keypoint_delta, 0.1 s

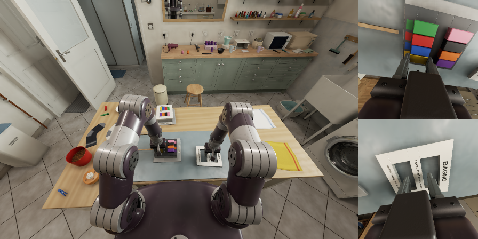R 213 805 362, 0 100 0, 100 0 -5, 45. L -134 769 375, 0 100 0, 100 0 4, 44. Base. Camera 857, 0 76 65, 100 0 0

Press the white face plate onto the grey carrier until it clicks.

R501510500499500500499500500 L500501497488500500510500500 B500500500
